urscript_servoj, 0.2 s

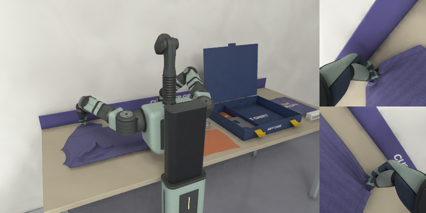R joints 117 18 35 96 32 15 -14, 587 -148 16, 0 1 -100, 100 0 0, 0, tips 11 33 106, 18 43 106, 2 42 106, -11 38 103. L joints 98 29 44 44 27 -16 -53, 704 341 17, 0 -1 -100, -100 0 0, 0, tips 12 -34 105, 17 -43 106, 1 -41 105, -11 -38 102. Torso joints 660. Base. Camera -909 491 813, 84 -38 -40, -42 -91 -1
servoj([2.0487, 0.3152, 0.6073, 1.6833, 0.5548, 0.2593, -0.2519]) # right
rq_move(255) # right
set_thumb([0.011, 0.033, 0.106]) # right
set_index([0.018, 0.043, 0.106]) # right
set_middle([0.002, 0.042, 0.106]) # right
set_ring([-0.011, 0.038, 0.103]) # right
servoj([1.7161, 0.4994, 0.7686, 0.7758, 0.4728, -0.2819, -0.9207]) # left
rq_move(255) # left
set_thumb([0.012, -0.034, 0.105]) # left
set_index([0.017, -0.043, 0.106]) # left
set_middle([0.001, -0.041, 0.105]) # left
set_ring([-0.011, -0.038, 0.102]) # left
set_torso([0.660])
set_base([0.000, 0.000, 0.0000])

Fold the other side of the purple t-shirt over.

servoj([2.0755, 0.3166, 0.6118, 1.7118, 0.5770, 0.2579, -0.2331]) # right
set_thumb([0.017, 0.067, 0.088]) # right
set_index([0.015, 0.022, 0.096]) # right
set_middle([0.004, 0.032, 0.100]) # right
set_ring([-0.010, 0.038, 0.102]) # right
servoj([1.8072, 0.5519, 0.7625, 0.9076, 0.5137, -0.2354, -0.9186]) # left
set_thumb([0.016, -0.066, 0.088]) # left
set_index([0.016, -0.024, 0.097]) # left
set_middle([0.004, -0.033, 0.101]) # left
